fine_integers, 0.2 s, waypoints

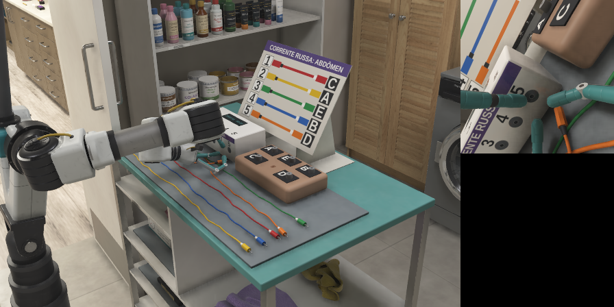R 691 -24 40, 95 0 -31, -31 0 -95, 29, tips 0 -21 168, 18 11 167, -18 11 167. Base. Camera -175 -1384 832, 49 75 -44, 83 -56 -4
69065,-2389,4042,-14392,14372,-10463,2904,0,-2109,16762,1770,1055,16716,-1819,1063,16737,0,0,0

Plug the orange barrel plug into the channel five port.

67008,-2395,5723,-14385,14370,-10464,2882,0,-2114,16757,1724,1016,16706,-1832,1061,16728,-10,-13,0
